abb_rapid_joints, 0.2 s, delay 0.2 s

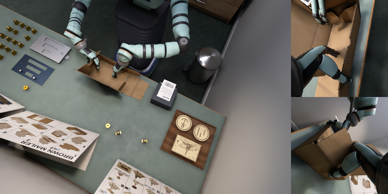R joints 56 21 -21 84 88 -75 -33, 604 -5 65, 36 27 -89, 7 95 32, 53, tips 11 2 105, 17 65 105, 3 71 105. L joints 78 52 -64 95 99 -88 52, 538 141 31, -29 21 -93, -78 51 35, 81, tips 13 5 103, 18 -88 105, 3 -88 105. Torso joints 175. Base. Camera 977 441 1022, -34 -9 -93, -46 88 8
T_ROB_R: MoveAbsJ [55.8,21.4,-21.1,83.9,87.5,-74.6,-32.7], vmax, fine, tool0;
T_ROB_R: g_MoveTo 53.4;
T_ROB_R: Set_thumb [11.3,2.2,104.5];
T_ROB_R: Set_index [17.0,65.4,105.3];
T_ROB_R: Set_middle [3.5,70.9,105.4];
T_ROB_L: MoveAbsJ [77.8,52.2,-64.1,95.5,98.7,-88.3,51.6], vmax, fine, tool0;
T_ROB_L: g_MoveTo 80.6;
T_ROB_L: Set_thumb [13.3,5.3,102.9];
T_ROB_L: Set_index [17.9,-87.7,104.7];
T_ROB_L: Set_middle [3.3,-88.4,104.7];
Set_torso [175.4];
Set_base [0.0,0.0,0.0];

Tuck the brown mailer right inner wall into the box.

T_ROB_R: MoveAbsJ [55.8,21.0,-21.0,83.1,87.7,-74.1,-33.6], vmax, fine, tool0;
T_ROB_R: g_MoveTo 30.0;
T_ROB_R: Set_thumb [13.4,23.5,102.8];
T_ROB_R: Set_index [17.1,56.4,103.8];
T_ROB_R: Set_middle [3.5,66.8,104.4];
T_ROB_L: MoveAbsJ [78.8,52.1,-64.8,94.6,102.0,-90.2,51.4], vmax, fine, tool0;
T_ROB_L: g_MoveTo 69.5;
T_ROB_L: Set_thumb [12.3,-0.1,105.5];
T_ROB_L: Set_index [17.9,-78.3,105.9];
T_ROB_L: Set_middle [3.4,-80.4,105.7];
Set_torso [174.3];
Set_base [-0.1,0.0,0.0];
